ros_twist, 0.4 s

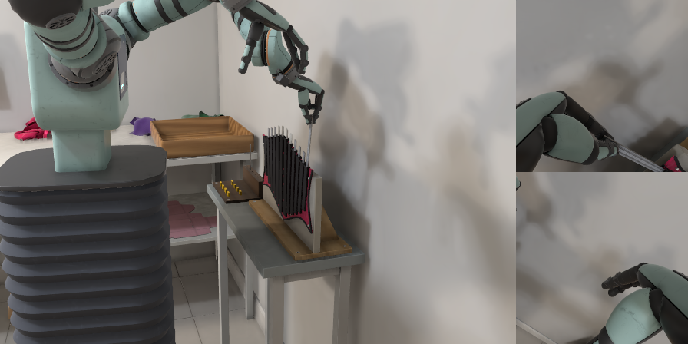R 359 -336 483, 0 0 -100, 100 0 0, 81, tips 13 -10 103, 18 89 104, 3 90 105. L 498 -62 333, 7 14 -99, -97 -24 -10, 0, tips 13 -35 105, 14 -45 106, 5 -37 56. Base. Camera 201 -1249 581, 14 95 -29, 99 -15 0

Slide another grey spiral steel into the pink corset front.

right_twist: {linear: {x: 0.000, y: 0.000, z: 0.000}, angular: {x: 0.00, y: 0.00, z: 0.00}}
right_gripper: {position: 0.081}
right_thumb: {thumb_x: 0.000, thumb_y: 0.000, thumb_z: 0.000}
right_index: {index_x: 0.000, index_y: 0.000, index_z: 0.000}
right_middle: {middle_x: 0.000, middle_y: 0.000, middle_z: 0.000}
left_twist: {linear: {x: 0.002, y: 0.009, z: -0.086}, angular: {x: 0.00, y: 0.00, z: 0.00}}
left_gripper: {position: 0.000}
left_thumb: {thumb_x: 0.000, thumb_y: 0.000, thumb_z: 0.000}
left_index: {index_x: 0.000, index_y: 0.000, index_z: 0.000}
left_middle: {middle_x: 0.000, middle_y: 0.000, middle_z: 0.000}
cmd_vel: {linear: {x: 0.000, y: 0.000}, angular: {z: 0.000}}
